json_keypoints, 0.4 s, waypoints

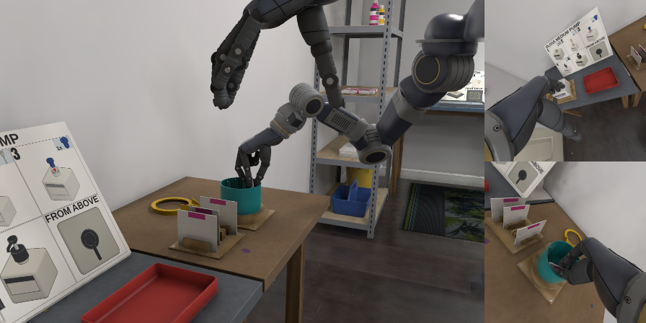R 510 -166 95, 6 5 -100, 100 7 7, 2, tips 15 37 125, 24 52 126, 7 56 125, -10 41 60, -22 40 55. L 416 375 355, 0 0 -100, -100 0 0, 96, tips 15 12 123, 21 -106 124, 4 -106 125, -13 -107 122, -28 -104 102. Base. Camera 389 835 399, 14 -96 -24, -99 -15 0
{"right": {"points": [502.4, -171.5, 214.6, 499.0, -166.9, 94.3, 521.1, -165.4, 95.7], "thumb": [14.7, 36.8, 125.0], "index": [23.6, 51.7, 126.1], "middle": [6.6, 56.1, 125.5], "ring": [-9.8, 40.8, 60.3], "little": [-21.6, 40.4, 54.7]}, "left": {"points": [415.9, 375.1, 475.2, 357.6, 374.9, 355.4, 473.6, 374.9, 355.1], "thumb": [15.1, 12.0, 123.1], "index": [21.1, -105.7, 124.2], "middle": [4.0, -106.2, 125.3], "ring": [-12.5, -106.9, 121.5], "little": [-28.1, -104.4, 102.2]}, "base": [0.0, 0.0, 0.000]}

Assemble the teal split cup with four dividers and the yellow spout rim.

{"right": {"points": [503.4, -168.5, 235.2, 492.7, -164.5, 114.3, 529.1, -161.2, 116.8], "thumb": [14.8, 30.8, 124.5], "index": [23.8, 63.3, 126.6], "middle": [6.6, 61.4, 125.5], "ring": [-9.8, 40.2, 64.8], "little": [-20.8, 38.8, 58.2]}, "left": {"points": [415.4, 374.9, 475.4, 357.3, 374.7, 355.5, 473.3, 374.7, 355.3]}, "base": [-0.1, 0.0, 0.000]}
